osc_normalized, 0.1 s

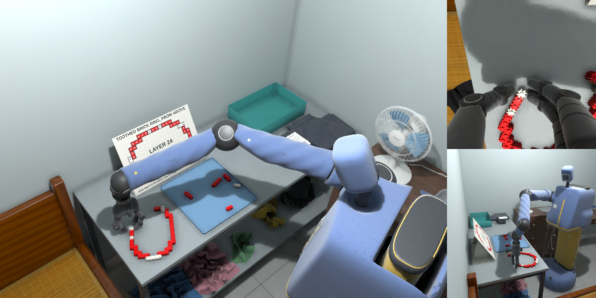R 875 270 803, -2 -2 -100, -33 -94 3, 23, tips 0 -24 177, 15 22 178, -15 22 178. Base. Camera -61 921 2320, 41 -59 -69, -80 -60 3

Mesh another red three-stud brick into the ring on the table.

[0.000, 0.003, 0.030, 0.000, 0.000, 0.000, 0.70, 0.000, 0.000, 0.000, 0.000, 0.000, 0.000, 0.000, 0.000, 0.000, 0.000, 0.000, 0.000]
